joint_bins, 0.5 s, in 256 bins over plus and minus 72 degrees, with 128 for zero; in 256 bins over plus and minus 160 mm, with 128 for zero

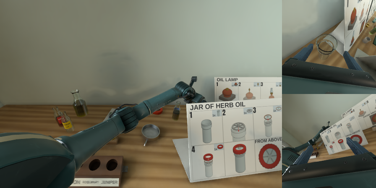R joints -10 44 61 111 -52 88 -20, 326 -410 309, 60 80 -7, 72 -57 -39, 110. L joints 67 7 -50 54 -138 49 9, 745 21 147, 72 -37 -58, -45 -89 1, 100. Torso joints 347. Base. Head 30 30. Camera 108 45 500, 75 43 -50, 50 -87 0

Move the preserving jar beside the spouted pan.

128 128 128 128 128 128 128 255 137 109 130 82 140 108 104 232 128 128 128 128 128 128
